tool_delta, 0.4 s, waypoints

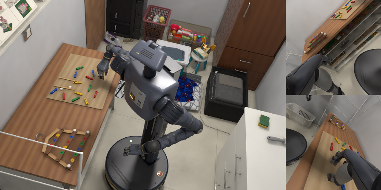R -126 1548 1543, -1 100 -1, -46 -1 -89, 32, tips 15 24 125, 23 70 125, 7 71 125, -10 40 66, -21 39 60. L 128 1587 898, 0 100 0, 94 0 -35, 96, tips 15 12 123, 21 -106 124, 4 -106 125, -13 -107 122, -28 -104 102. Base. Camera 1622, 8 74 66, 99 -11 0

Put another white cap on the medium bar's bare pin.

R470340508501499522499t500500500i500500500m500500500r500500500l500500500 B500500500
